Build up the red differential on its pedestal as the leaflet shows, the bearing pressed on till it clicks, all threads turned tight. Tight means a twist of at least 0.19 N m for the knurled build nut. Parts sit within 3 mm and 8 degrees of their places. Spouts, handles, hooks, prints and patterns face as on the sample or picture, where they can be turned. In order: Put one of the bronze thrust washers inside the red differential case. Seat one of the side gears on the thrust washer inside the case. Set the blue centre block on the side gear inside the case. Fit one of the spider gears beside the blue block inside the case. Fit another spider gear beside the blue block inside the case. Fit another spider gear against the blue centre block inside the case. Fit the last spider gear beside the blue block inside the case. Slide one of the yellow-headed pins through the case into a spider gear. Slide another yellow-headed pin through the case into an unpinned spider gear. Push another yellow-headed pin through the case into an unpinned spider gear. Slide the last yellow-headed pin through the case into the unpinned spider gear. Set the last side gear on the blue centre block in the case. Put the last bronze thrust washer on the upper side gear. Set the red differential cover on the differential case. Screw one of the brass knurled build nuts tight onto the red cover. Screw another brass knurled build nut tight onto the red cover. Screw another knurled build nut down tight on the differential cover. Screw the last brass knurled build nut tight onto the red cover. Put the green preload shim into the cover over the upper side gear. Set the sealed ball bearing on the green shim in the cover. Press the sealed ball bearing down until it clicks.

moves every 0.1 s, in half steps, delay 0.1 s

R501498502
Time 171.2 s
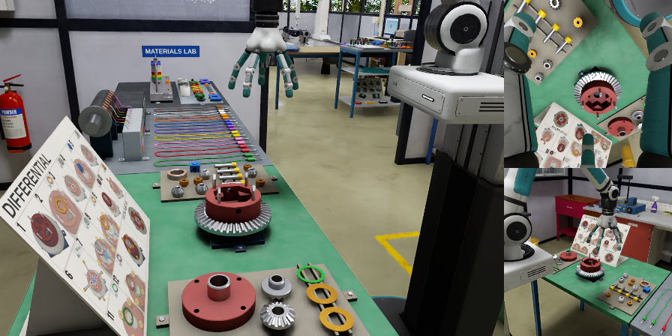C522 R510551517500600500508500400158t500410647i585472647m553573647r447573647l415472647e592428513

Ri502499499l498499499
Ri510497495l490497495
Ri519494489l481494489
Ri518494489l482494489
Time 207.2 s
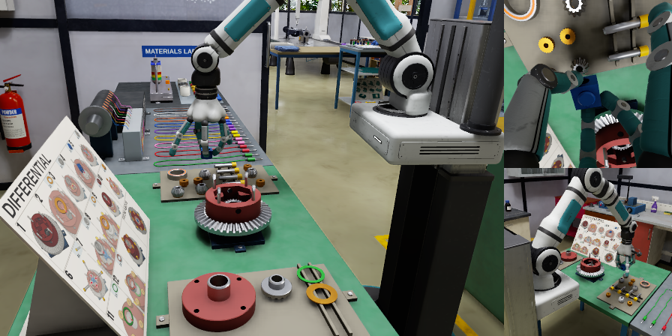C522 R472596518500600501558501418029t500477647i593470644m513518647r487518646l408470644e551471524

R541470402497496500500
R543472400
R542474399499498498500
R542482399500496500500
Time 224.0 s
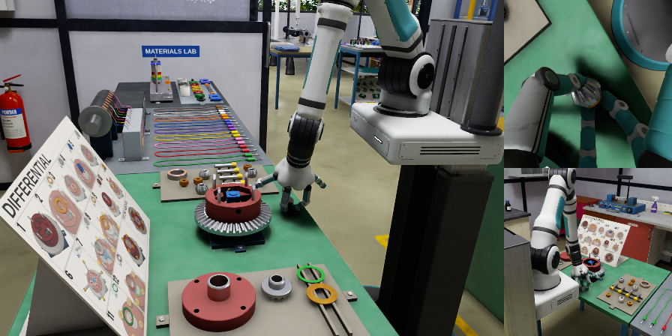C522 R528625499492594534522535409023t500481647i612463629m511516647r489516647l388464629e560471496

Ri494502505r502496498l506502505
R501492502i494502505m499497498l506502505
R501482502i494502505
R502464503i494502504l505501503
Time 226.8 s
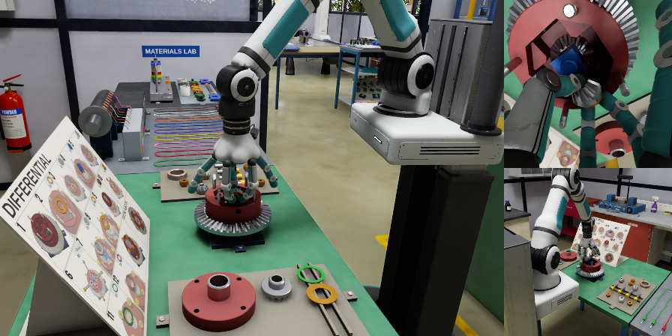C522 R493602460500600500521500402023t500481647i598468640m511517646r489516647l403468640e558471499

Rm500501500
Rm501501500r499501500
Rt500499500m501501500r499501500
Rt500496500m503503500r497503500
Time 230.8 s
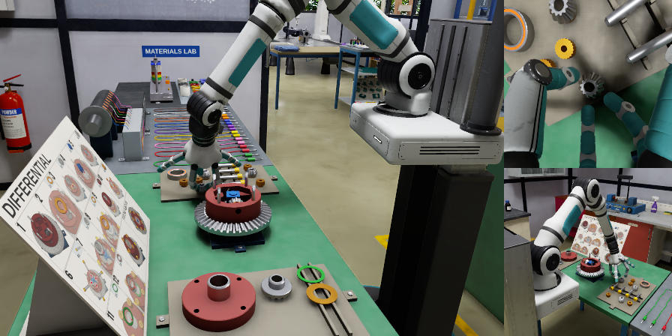C522 R467617516490591539522540411041t500471647i612464630m517523647r483523647l388463629e539484509

R502524503500498500500
R502528503
R502524503
R502514503
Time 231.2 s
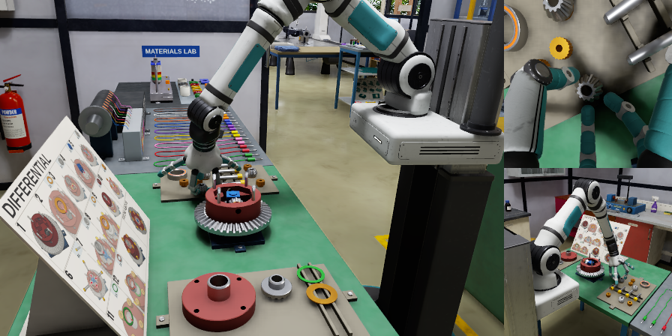C522 R467621516490591539523540411041t500471647i612464630m517523647r483523647l388463629e537486509

Rt500502500m499498500r501498500
R501500502t500505500m497497500r503497500
Rt500505500m497497500
Rt500505500m497496500r503497500
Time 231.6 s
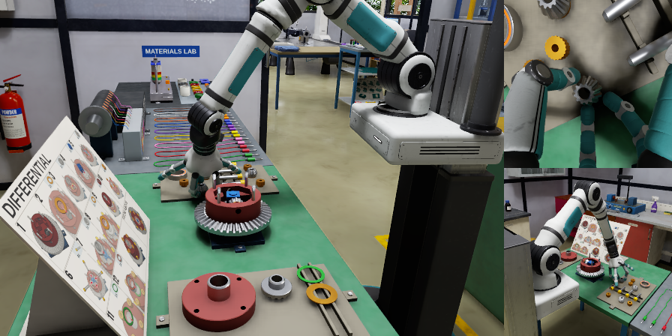C522 R467623516490592539523540411037t500473647i612464630m515521646r484521646l388463629e537488509

Rt500501499m497496500r503497500
Rt500502499m500499500r501500500
Rt500507497i498500502m497497498r503497498l502501502
Rt500513495i495501504m495494496r505493496l505502504
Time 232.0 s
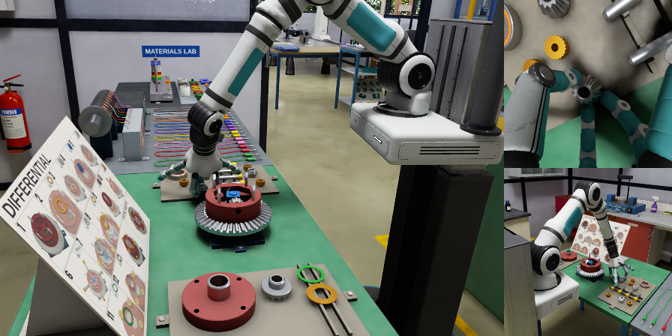C522 R467623516490591539523540411032t500475647i612464630m514518647r486519647l388463629e537488509

Rt500515493i494502505m493491494r506491494l506502505
R501492502i494502505l506502505
R501484502i494502505r506490495l506502505
R502468503498500501500i494502505m494490495l506502505
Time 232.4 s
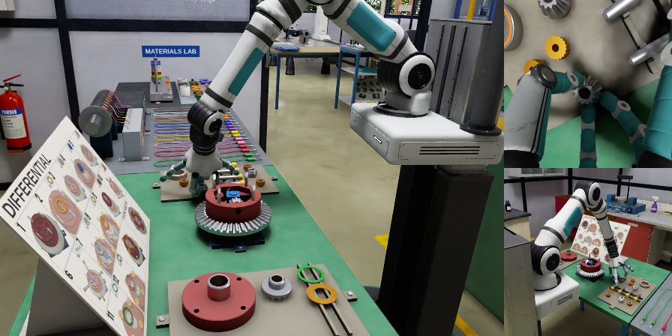C522 R467623516490591539523540411029t500477646i606465635m513518646r487519646l394466635e537487509

R507456502496500501500i494502504l506502504
R519454498485500496500i494502504l506502504
R535462496472502493500i494502504l507502504
R555478494467502492500i493502504l507502504
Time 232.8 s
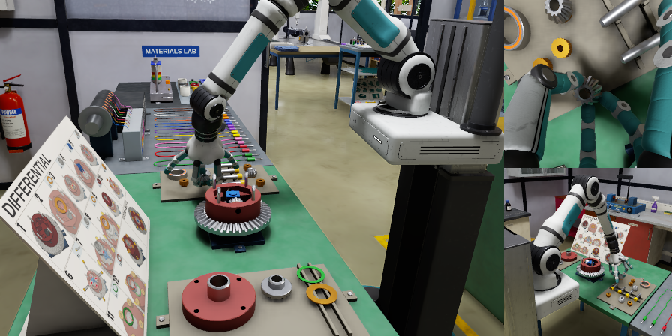C522 R470615515491594532523533409029t500477646i599468640m513518646r487519646l401468640e541481511

R567492490464500492500l507502504
R578500487463500490500i496502502l506502503
R580502487463502490500i496502502l505502502
R580502487463502490500
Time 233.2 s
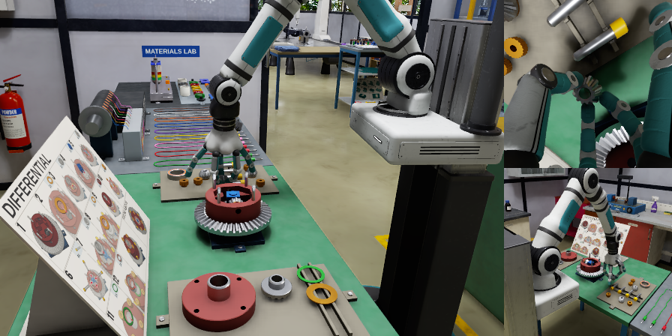C522 R484614512497600507524507403029t500477646i593470643m513518646r487519646l409470644e549473517

R580504487463502490500
R582504486463500490500
R582504486463500490500
R580504487463502490500
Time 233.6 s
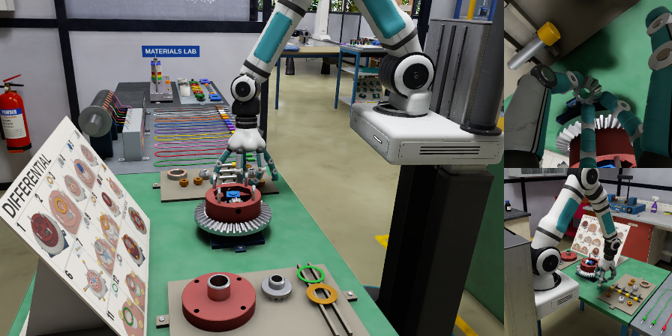C522 R501615508504598480523480405029t500477646i590471645m513518646r487518646l411471645e554468523

R580506487463502490500
R580508487464500492500
R578510487464500492500
R568516487466500491500
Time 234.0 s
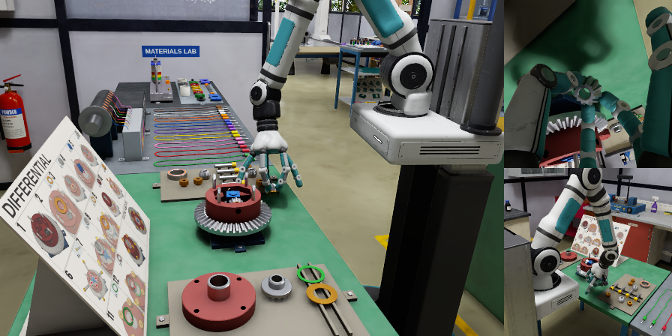C522 R518616504509589456520455413029t500477646i590471645m513518646r487518646l411471645e555467529

R553522490467500492500
R532524496475500494500
R513524500485500496500
R504522502493500498500
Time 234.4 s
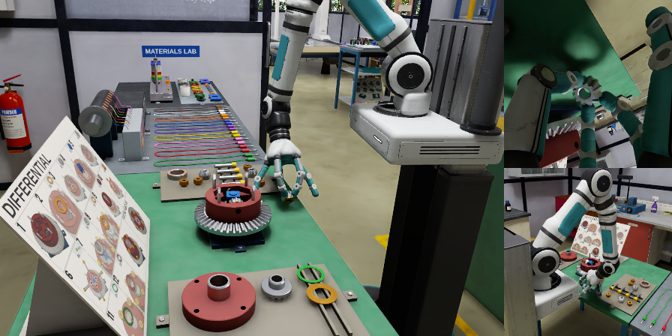C522 R527621501513578438517437424029t500477646i590471645m513518646r487518646l411471645e548473535

R501518502t500509496i499500500m495492496r505493496
Rt500503499m498497499r502497499
Rt500499500i501500500m500501500r500501500
R503500500i501500500m500501500
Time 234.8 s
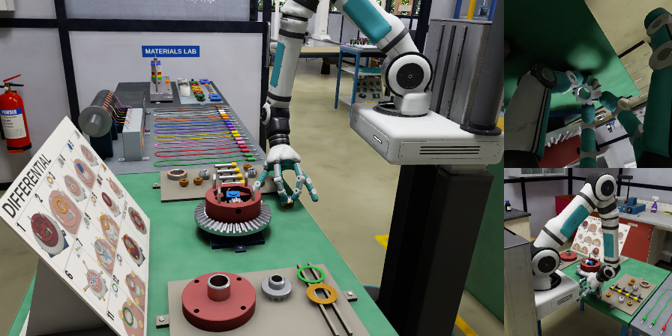C522 R527624501513576437516435425030t500476647i589471645m513518647r486519647l411473645e544477537

Rm501501500r499501500
Rt500500499
Rt500497500i503499499m502503500r498502500l498497499
Rt500493500i509497495m504505500r497505500l495496497
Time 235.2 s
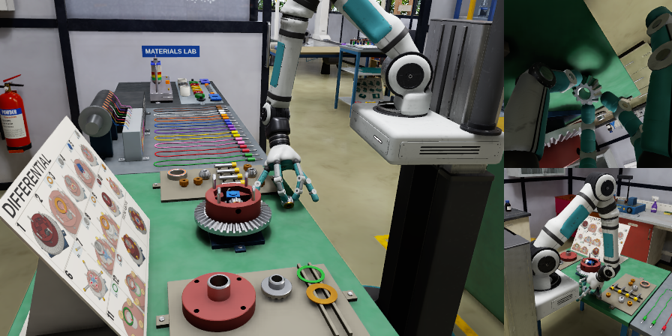C522 R527624501513576437517436425033t500475647i591471645m514520647r485520647l410473645e544477537

Rt500493500i513495492r497504500l487493493
Rt500493500i512496492l480491487
Rt500493501i511496492l484494489
Rt500493502i509497492l490497491
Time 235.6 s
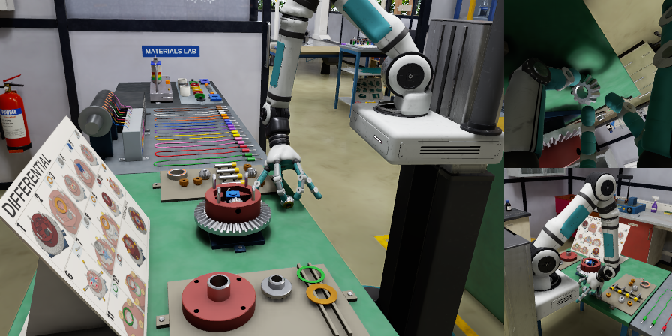C522 R528624501514576437516435425043t500472645i604466637m518524647r483524647l394465635e544477537

Ri507498494
Rt500493503l497500497
R501500504t500492503l498500498
R500500507i504499496
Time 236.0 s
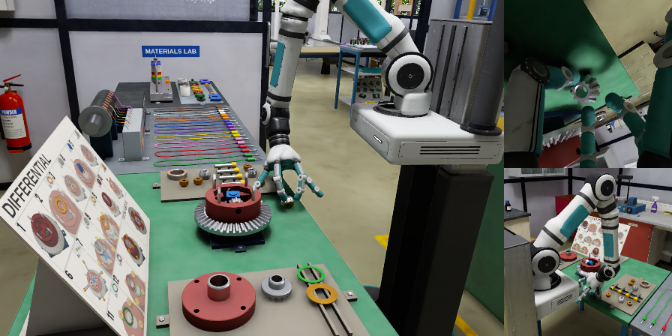C522 R528624501514576437516435425043t500471645i610465632m518525647r482524647l391464633e544477537

R499500508l498499498
R498498511t500491504i503499497l495499496
R498498511501500502500i504498496
R500498510508500501500t500491504l496499496
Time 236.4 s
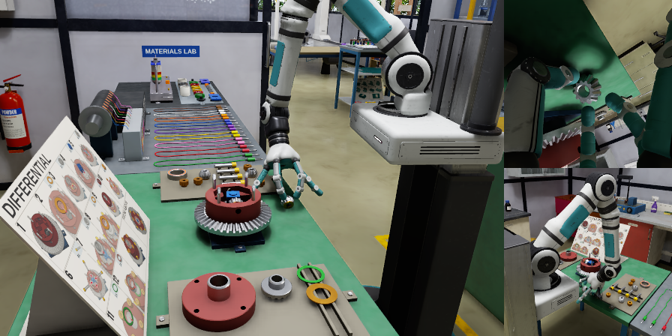C522 R527623503514576437516436425044t500470646i611464631m518525647r482524647l391465633e544477538

R500496507517500502500i502499498l497499497
R501492502528500507500l497499497
R504488495537500510500t500498501m499499500r500499500l497499497
R506484488544500509500t500502500r501499500l497499497
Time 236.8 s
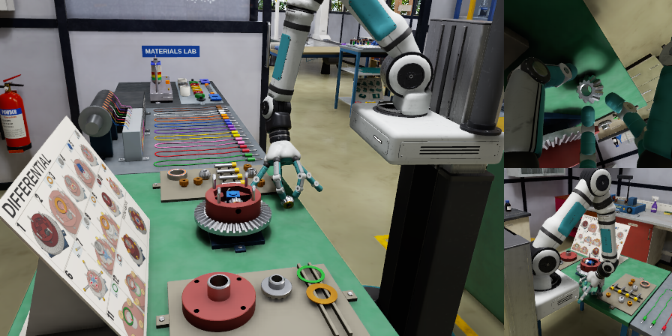C522 R527622504511585449518448416048t500465649i613463629m518525647r482524647l389464631e549473534

R505480486544500509500t500507499m499498500r501498500l498499498
R503484488539500508500t500507497m498497499r502498499
R503490490530500507500t500510496i498501502m496494498r504495498l500499500
R502494493526500505500t500502499i499500500m499499500r501499500l498499498
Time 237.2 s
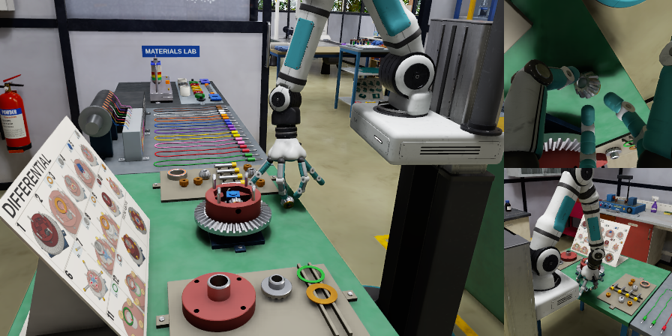C522 R528620502505597477521476405040t500472647i613463629m516522647r484522646l389464631e560464522

R504494492525500506500
R504496492525500506500i501500499
R504496492526500505500m501501500
R502498493526500505500
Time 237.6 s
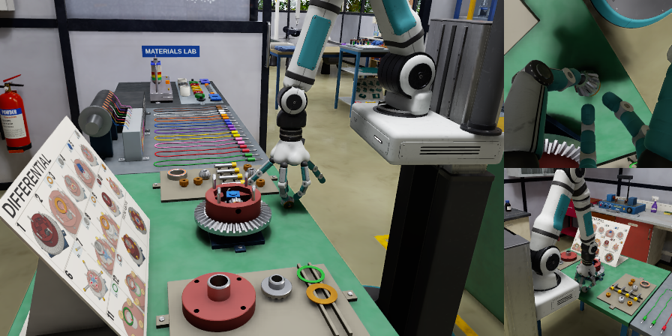C522 R528619501501600495522495402037t500473646i612463629m515522647r485521646l387463629e565463516

R502500493526500505500
R502500493525500506500
R502500493526502508500
R504500492530502507500
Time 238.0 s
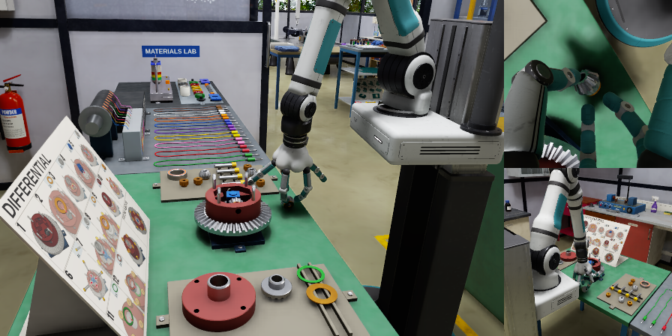C522 R528619499497599514522515404038t500473646i613464629m516522646r484521646l387463629e566463509

R506500491535500506500
R502500493528500507500
hold
R501498502
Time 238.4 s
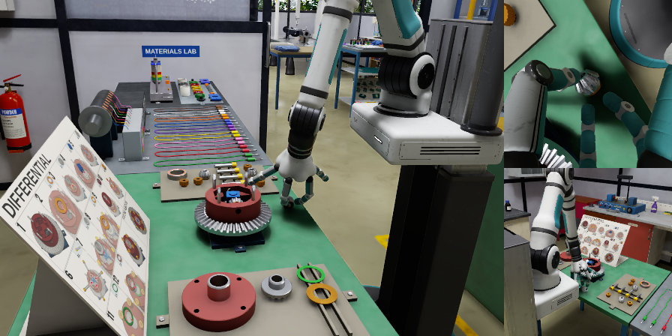C522 R528619498492593535520536409038t500473646i613464629m516522646r484521646l387463629e565467499

hold
hold
R502506503
R501518504500498500500
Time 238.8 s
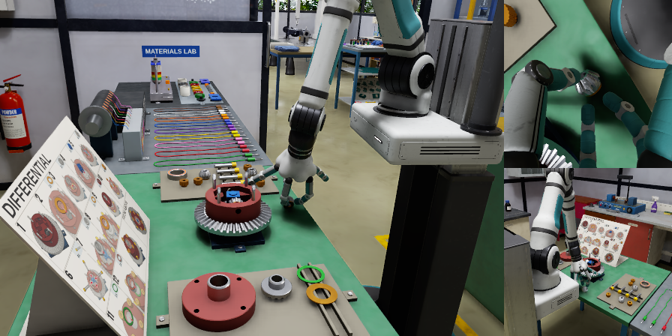C522 R528619498492594535520535409038t500473646i613464629m516522646r484521646l387463629e565467499

R500526507
R500528510
R500520510
hold
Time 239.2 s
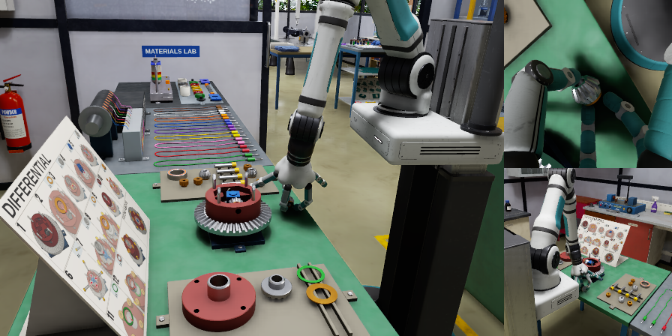C522 R528625499492593535521536409038t500473646i613464629m516522646r484521646l387463629e561470497

hold
hold
Rt500503500m498497500r502497500
Rt500504500m497496500r503496500
Rt500505500
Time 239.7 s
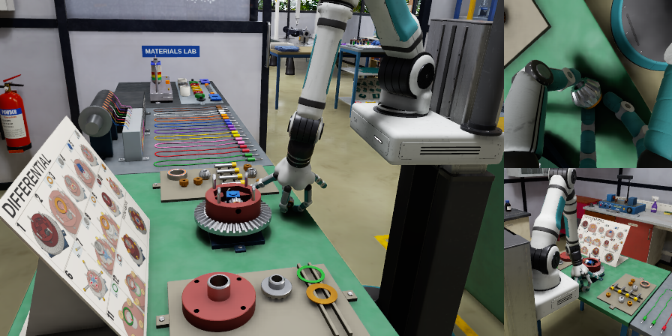C522 R528625499492593535521536409037t500473646i613464629m516522646r485521647l387463629e560470497

Rt500505500m497496500r503496500
Rt500504500m497496500r503496500
Rt500505500m497496500r503496500
Rt500499500m497496500r503495500
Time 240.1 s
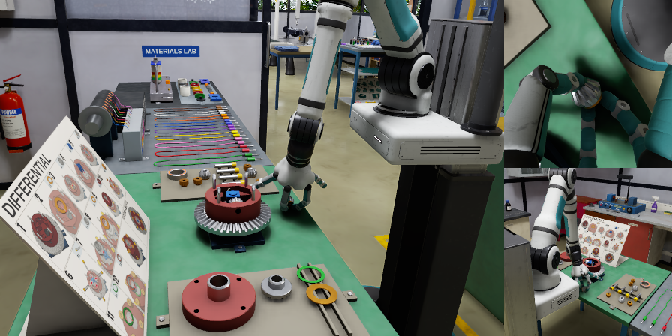C522 R528625499492593535521536409026t500479647i613464629m512517647r488517647l387463629e560470497

Rt500501499m499499499r501498499
Rt500505497i497501503m498497497r503497497l502501502
Ri494502505m499498498r502498497l505502504
Rt500506498i494502505m499497499r502497498l506502506
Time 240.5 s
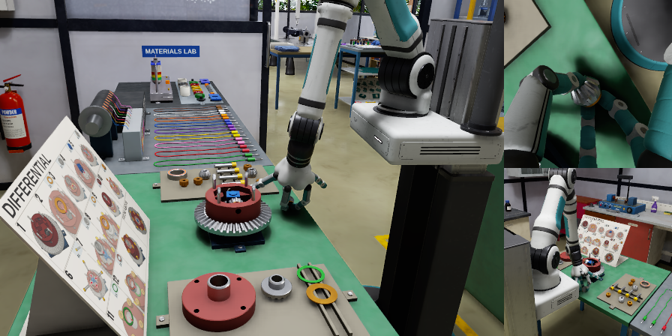C522 R528625499492593535521536409023t500479646i612464630m511515646r489515647l387463629e560471497

Ri494502505l506502505
R501494502t500504499i494502505r501496499l506502505
R501486502i494502505m498496498r501495498l506502504
R502470503500496500500
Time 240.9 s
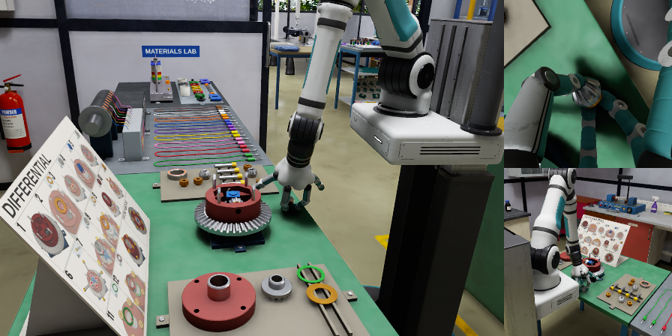C522 R528625499492593535521536409022t500481646i605466636m511516647r490516647l394466635e561470497

R502452503499492498500t500504498l504501502
R501436502497482492500i499500500m499496498l504501503
R501424502496472488500
R501418502495466486500
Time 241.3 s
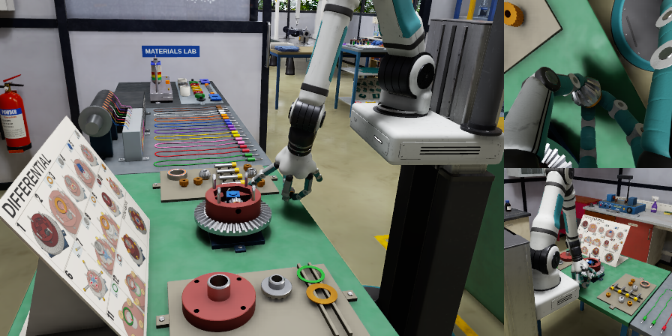C522 R528616499492594533528534410022t500481647i601467639m511515646r489515647l400467639e568464502

R501416502493466488500i497501502
R500418503493466488500
R498422501496466488500
R494430495496464488500
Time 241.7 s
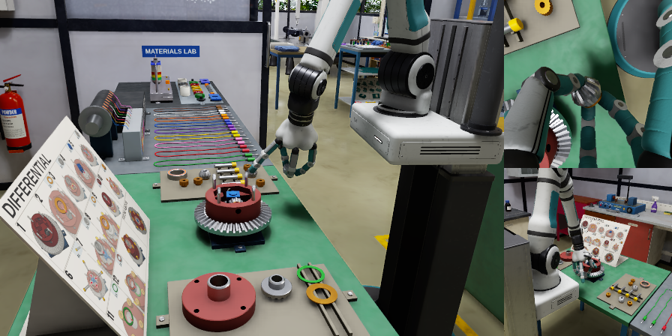C522 R528599499493596527552526419022t500481647i599468640m511515646r489515647l402468641e583456514

R489438488494464489500
R484446485494464489500
R477452480494464489500
R471462474493464490500
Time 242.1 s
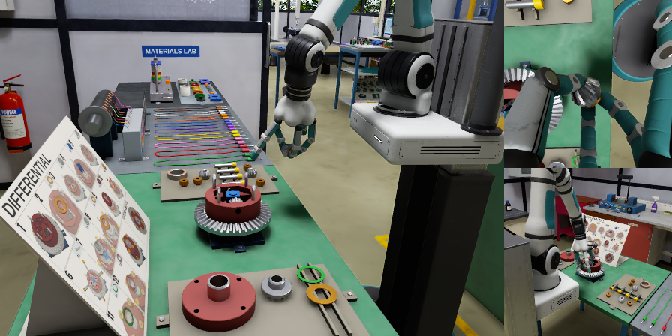C522 R526586497495597522573519435022t500481647i597468641m511515646r489515647l402468641e592453520

R466472468493464490500
R461480464494466492500
R458488461494468495500
R457496460494470495500
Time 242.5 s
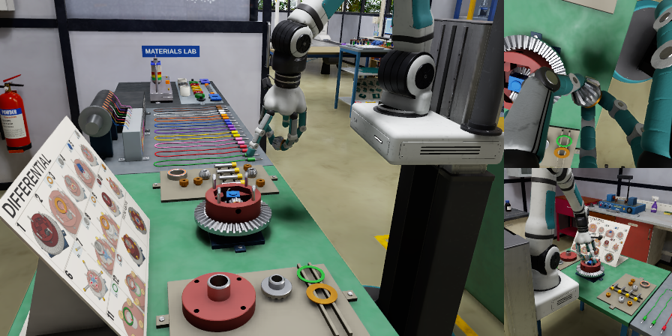C522 R519579490497599516589510455022t500481647i597468641m511515646r489515647l402468641e590454519

R459502458494470495500
R459508458494468495500
R460514460492466496500m500496499r501496498l499500499
R461522464492466496500
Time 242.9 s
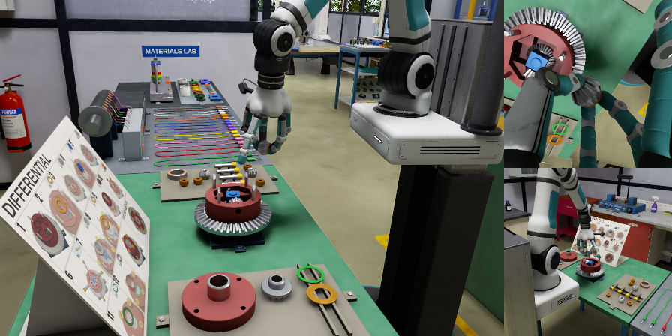C522 R509580480498599511597505477022t500481647i597468641m511515646r489515647l402468641e582456514

R466530468490464497500
R472540473490464497500l501500500
R481548482490464497500
R490548490493470498500
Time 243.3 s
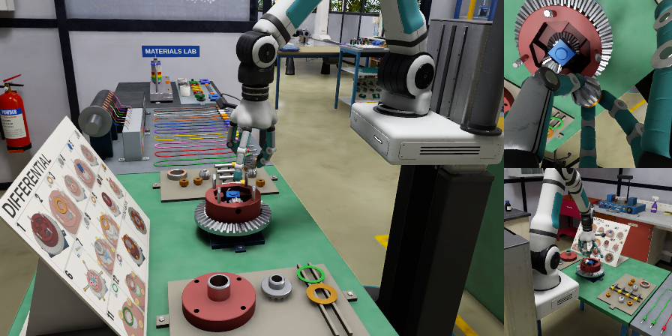C522 R502587473499600505600501503022t500480647i597468641m511515647r489515647l402468640e572461509

R495542496494476499500
R500526500496486501500
R502510503
R502498503498498501500
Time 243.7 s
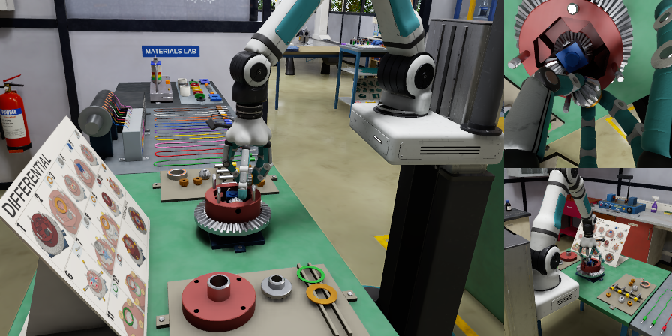C522 R500596471500600501598500521022t500480647i597468641m511515647r489515647l403468641e566464506

hold
hold
R501500502
R501512502
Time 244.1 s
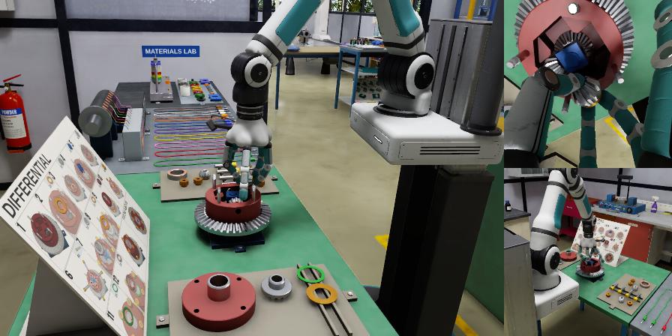C522 R500596471500600500598500522022t500480647i597468641m511515647r489515647l403468641e566464506

R500526503
R501528502
R501522502t500504498m500497499r500497499
Rt500501500m500499500r500499500
